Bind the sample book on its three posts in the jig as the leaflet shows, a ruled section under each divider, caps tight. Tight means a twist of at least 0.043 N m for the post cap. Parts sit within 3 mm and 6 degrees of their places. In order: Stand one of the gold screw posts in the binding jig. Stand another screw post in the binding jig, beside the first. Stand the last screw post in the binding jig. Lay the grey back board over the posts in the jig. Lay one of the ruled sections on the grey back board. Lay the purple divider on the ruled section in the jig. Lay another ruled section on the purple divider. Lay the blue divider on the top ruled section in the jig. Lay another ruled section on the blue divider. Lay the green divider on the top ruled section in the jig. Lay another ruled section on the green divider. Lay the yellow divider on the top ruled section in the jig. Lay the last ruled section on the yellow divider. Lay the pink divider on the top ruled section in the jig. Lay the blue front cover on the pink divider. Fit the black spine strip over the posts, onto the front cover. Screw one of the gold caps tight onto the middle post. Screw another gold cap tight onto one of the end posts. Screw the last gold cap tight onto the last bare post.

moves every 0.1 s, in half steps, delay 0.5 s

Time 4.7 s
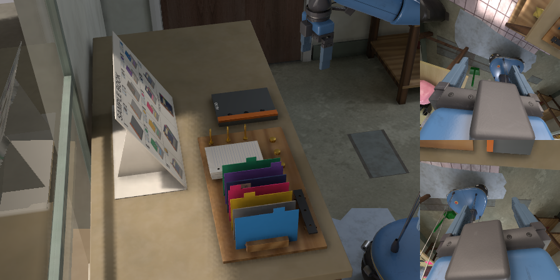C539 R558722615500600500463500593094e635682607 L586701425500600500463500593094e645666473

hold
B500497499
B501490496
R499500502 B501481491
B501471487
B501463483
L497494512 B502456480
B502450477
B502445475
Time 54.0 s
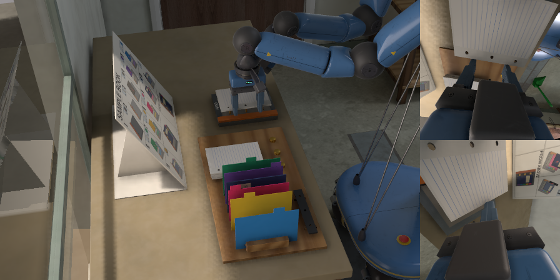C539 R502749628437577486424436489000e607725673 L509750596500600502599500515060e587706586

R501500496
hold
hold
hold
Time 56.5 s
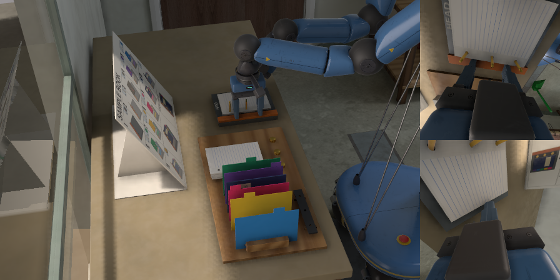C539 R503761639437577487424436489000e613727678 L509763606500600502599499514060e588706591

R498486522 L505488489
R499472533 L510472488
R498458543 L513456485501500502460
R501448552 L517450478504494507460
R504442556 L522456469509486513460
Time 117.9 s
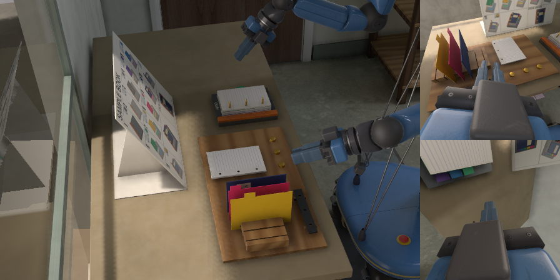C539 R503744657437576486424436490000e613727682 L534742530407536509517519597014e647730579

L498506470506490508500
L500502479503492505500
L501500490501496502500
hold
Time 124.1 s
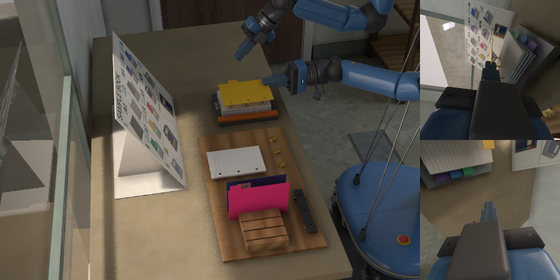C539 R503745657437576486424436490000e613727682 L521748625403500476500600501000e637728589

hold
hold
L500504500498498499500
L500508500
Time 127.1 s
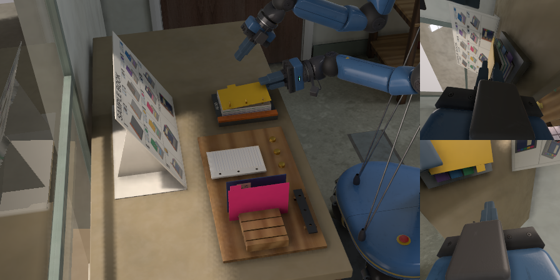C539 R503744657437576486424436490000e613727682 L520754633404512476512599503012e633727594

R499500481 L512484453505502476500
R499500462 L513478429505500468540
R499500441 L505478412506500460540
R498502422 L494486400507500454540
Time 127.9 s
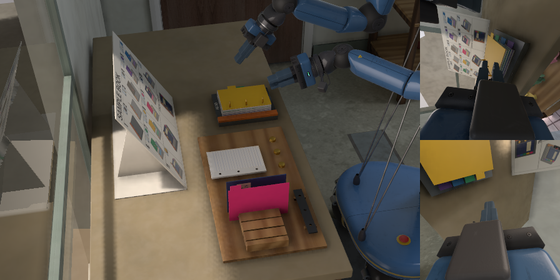C539 R503745651437577486424436490000e612727681 L527750626406533488533594505014e643729584

R493506410 L467508400507500456500
R494508408 L467510400505500456500
R491510410 L467508400505500456500
R488514413 L467508400507500456500
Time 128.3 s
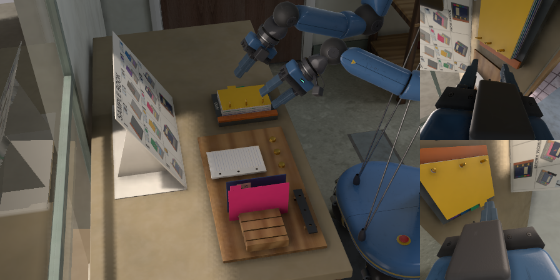C539 R502745631437576486424436490000e608725675 L522749603424564491563577510052e642729582

R486518414 L467508400507500456500
R486518414 L469506401506500458500
R487518419 L472506406505500462500
R489518426 L473508415505498464500
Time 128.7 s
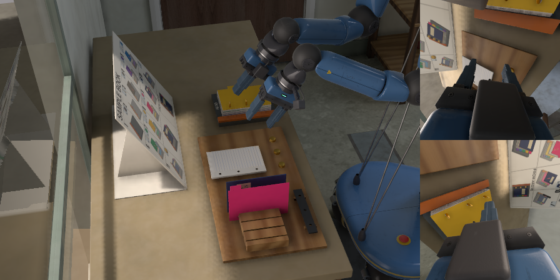C539 R500747611437576486424436490000e602721665 L514752581449586496585551512060e623726582

R490522435 L478512427504498472500
R494524444 L483520437501500482500
R496524459 L491526452501500490500
R498522470 L494526465
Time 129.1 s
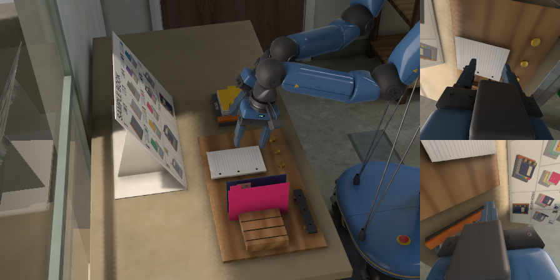C539 R497751592437577486424436489000e595714654 L507753559480598501597520513060e599715573

R500518479 L497522474
R500512485 L498514485
R500506494 L498508491
hold
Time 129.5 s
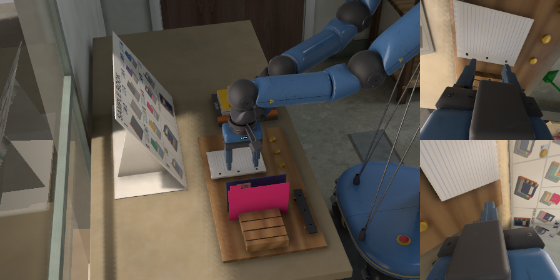C539 R494757578437576486424436489000e589705643 L502757543499600503599500514060e581697563

hold
hold
hold
R502506499 L499506502
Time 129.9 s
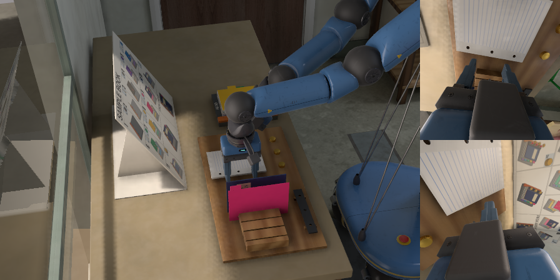C539 R494760574437576486424436489000e586699638 L501761538500600504599500514060e577692559

R502510499 L499512504
R501510498 L499512504
R501508496 L499508504
R502504494 L500504506
R502500492 L500500508
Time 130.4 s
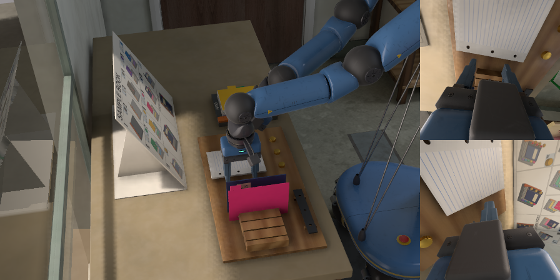C539 R494761574437576486424436490000e586699638 L501762538499600503599500514060e577692559

R503500490 L499498510
R500500492 L499498510
R502498492
hold
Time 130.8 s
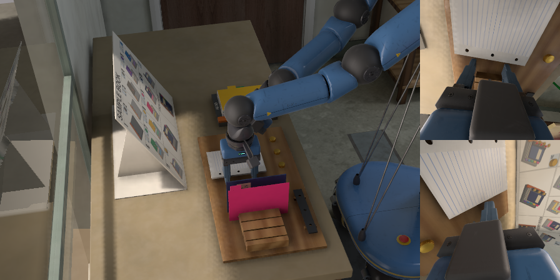C539 R494763573437576486424436489000e585698637 L501764539500600503599500514060e576691559

hold
hold
R503486497 L498486512
R502472501 L499474516
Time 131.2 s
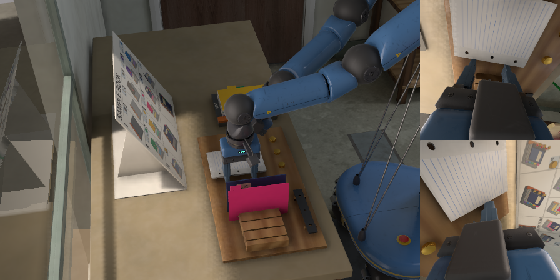C539 R494763572437576486424436489000e584696636 L501764540499600503599500514060e577691560

R502460509 L499462523
R503456518 L501458532
R507464531 L505466547
R511476547 L507476561
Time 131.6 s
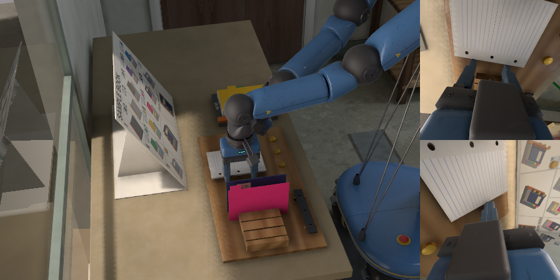C539 R494763572437577487424436489000e584696635 L501764540499600502599500514060e577691560

R512482564 L508482579
R513482577 L510482593
R515482588 L513482602
R516482592 L514482606
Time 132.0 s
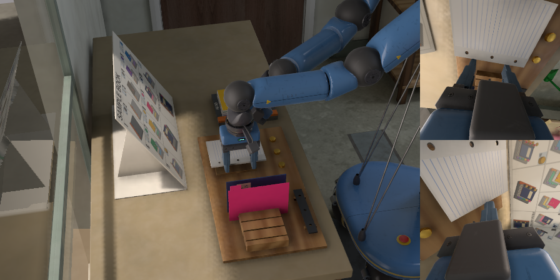C539 R494755576437577487424436489000e587702640 L501756544499600502599500514060e578694562

R516484592 L514486608
R516488592 L512490608
R516494592 L512494608
R515500590 L513498604
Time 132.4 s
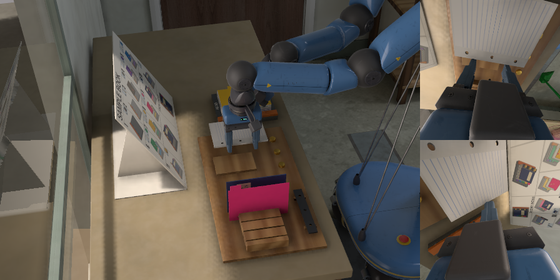C539 R497751593437577487424436489000e593712651 L503752560499600502599500514060e582700569

R512502579 L509500595
R511504568 L507502581
R508504550 L503504566
R504504537 L501504552
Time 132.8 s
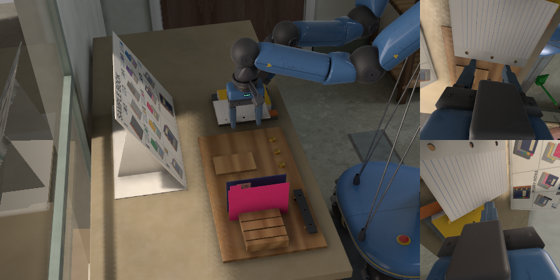C539 R500748615437577487424436489000e601721664 L507750582499600502599500514060e585705579

R501504523 L499502539
R502504513 L498502529
L499500518
R503498497
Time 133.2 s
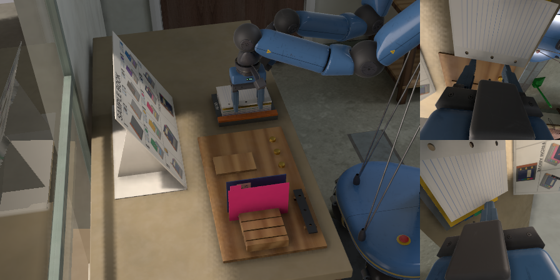C539 R503749632437576487424436489000e608725674 L509750600500600502599500514060e587706588

hold
hold
hold
R502500492 L500498508
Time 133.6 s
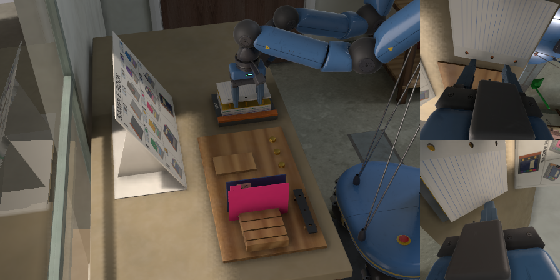C539 R503750638437577487424436489000e610726677 L509752606500600502599500514060e587705591

R504502493 L500500508
R504504493 L500504508502502501500
R502506492 L500506508
R502508494 L500506508
R502508494 L500508508
R502512492 L498510508
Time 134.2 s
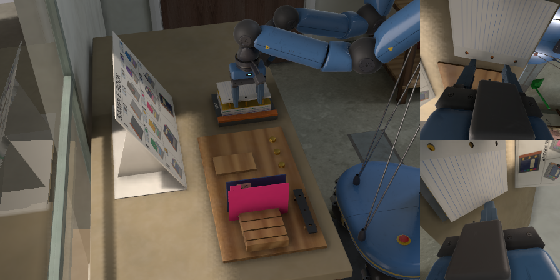C539 R503750639437577487424436489000e611726677 L509752606500600502599500514060e587705591

R502514492 L498512508
R502514492 L498514506
R502514492 L500514506
hold
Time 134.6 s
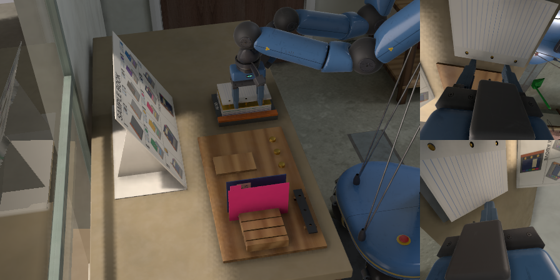C539 R503752639437577487424436489000e611726677 L509753607500600502599500514060e587705591

L500500508
hold
hold
R501498498 L499498502
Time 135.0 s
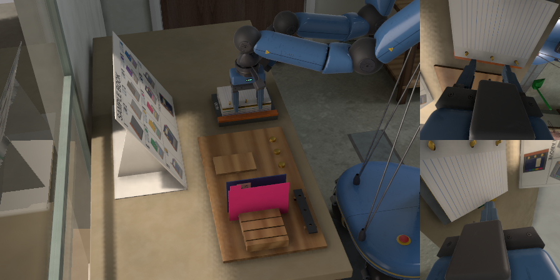C539 R503755639437577487424436489000e612727677 L509757606500600502599500514060e587706591

R499498504 L501496496
R499494510 L502492492
R499490518 L503484488
R498478529 L508470486
R498468541 L513454485502498501460
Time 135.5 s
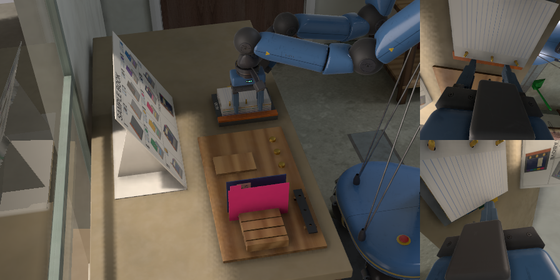C539 R503756639437577487424436489000e612727678 L509757606500600502599500514060e588706591

R501462552 L518452474506492508460
R504462557 L524460461510484515460
R507468548 L532474447518476522500
R505478533 L536484434524468530500
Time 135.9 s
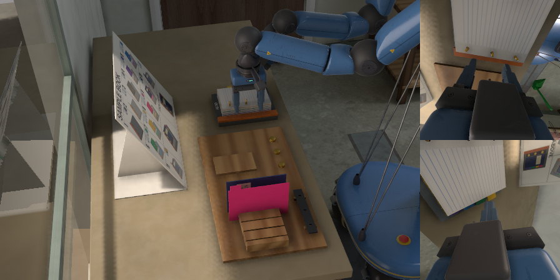C539 R503754642437576486424436489000e612727678 L510755605499600503599500514060e588706590

R501488517 L542488423527462537469
R501496504 L543486419528460540500
L543486419530460540500
L540488416530460540500
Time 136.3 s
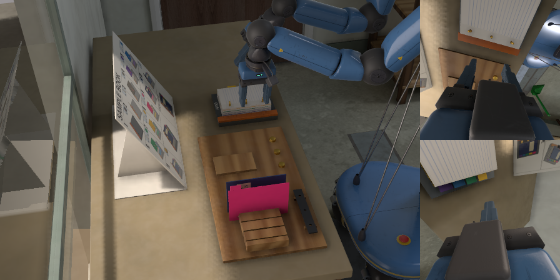C539 R503746653437576485424436490000e613727681 L514745598490599509597507522051e593711586

L537490411530458540500
L532494407530458540500
L525498401530458540500
L521502396529458542500
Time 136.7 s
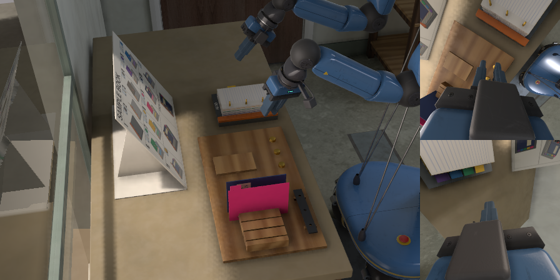C539 R503744656437576486424436489000e613727682 L523742581459589522582525552020e615724577

L516506392528460540500
L512508391528460540500
L508512390527460537500
L505514391525462535500
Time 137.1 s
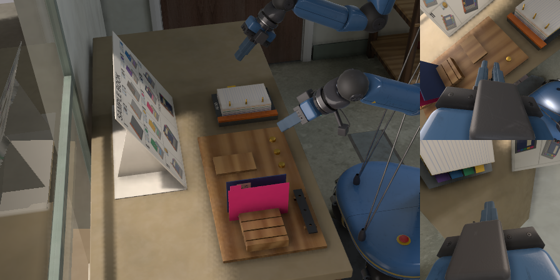C539 R504744656437576486424436490000e613727682 L530740561428566523553530580013e639729576

L502514402522468532500
L499512418517474526500
L500510437513480519500
L501508454509484513500
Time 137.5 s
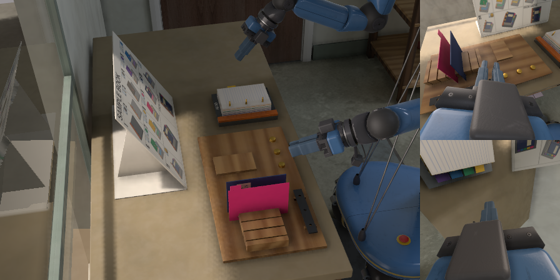C539 R504744656437576486424436490000e613727682 L533741537408537509518520596013e649730581

L498504470506488508500
L499502481505494506500
L501502490
hold
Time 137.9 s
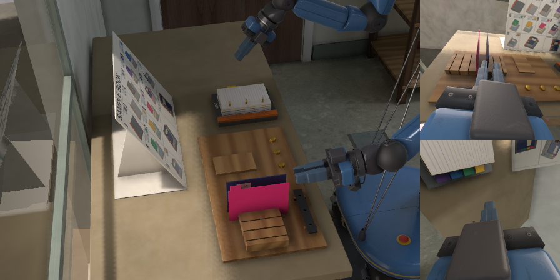C539 R504744656437576486424436489000e613727682 L533744517402516492493506600013e647730579

L500500500500498500500
hold
hold
hold
